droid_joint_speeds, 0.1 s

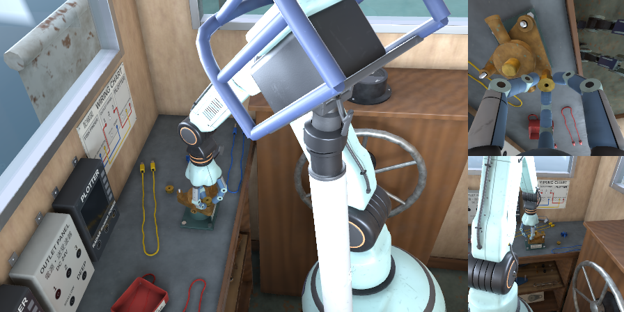R joints -1 12 121 1 38 -155, 381 13 108, 0 1 -100, -91 41 1, 24, tips 0 -20 147, 18 10 147, -17 10 147. Torso joints 251. Base. Camera -201 651 1010, 45 -60 -66, -83 -56 -5

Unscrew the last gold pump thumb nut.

[0.03, 0.01, -0.01, 0.06, 0.02, 1.85, 0.75, 0.000, -0.021, 0.001, 0.000, 0.000, 0.000, -0.019, 0.011, 0.001, 0.000, 0.000, 0.000, 0.00]
